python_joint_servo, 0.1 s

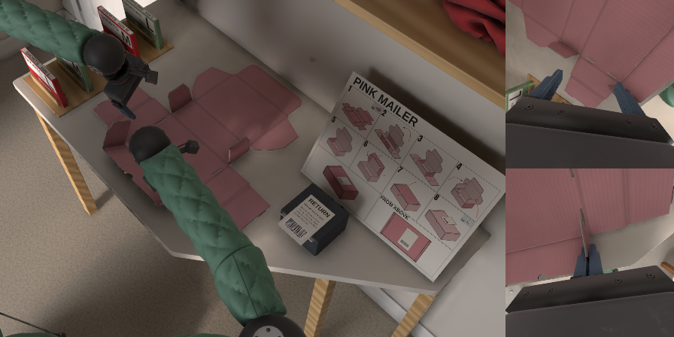R joints 101 36 -98 121 -91 83 -99, 651 -43 62, 13 1 -99, 5 -100 0, 2. L joints 109 49 -99 118 84 -85 -2, 734 190 142, 31 6 -95, -89 -32 -31, 95. Torso joints 444. Base. Camera 347 -704 1185, 36 43 -82, 76 -65 0
right.servo_j([1.764, 0.636, -1.703, 2.104, -1.582, 1.455, -1.726])
right.gripper.move(0.002)
left.servo_j([1.895, 0.850, -1.734, 2.051, 1.470, -1.485, -0.030])
left.gripper.move(0.095)
torso.move(0.444)
base.move(0.000, 0.000, 0.000)

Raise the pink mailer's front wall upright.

right.servo_j([1.740, 0.615, -1.683, 1.997, -1.410, 1.510, -1.821])
right.gripper.move(0.000)
left.servo_j([1.896, 0.878, -1.728, 2.075, 1.439, -1.458, -0.172])
